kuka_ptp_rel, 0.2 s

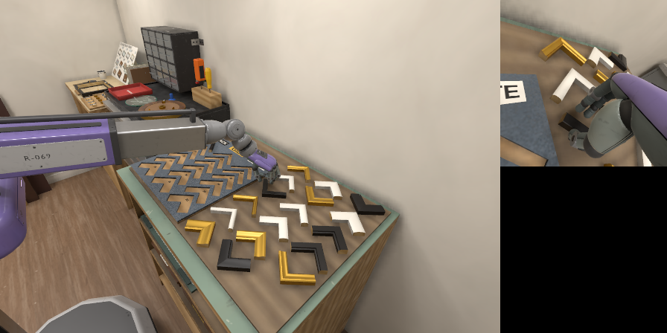R joints 10 82 206 -26 -53 45, 814 -181 42, 1 -1 -100, 71 -70 2, 27, tips 15 27 122, 23 68 123, 6 69 123, -9 31 78, -18 32 70. Torso joints 693. Base. Camera 327 -710 590, 51 65 -57, 79 -61 1

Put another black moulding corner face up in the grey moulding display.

PTP_REL {A1 -0.01, A2 -0.76, A3 1.4, A4 -0.26, A5 0.68, A6 0.43}
GRIP(27.1)
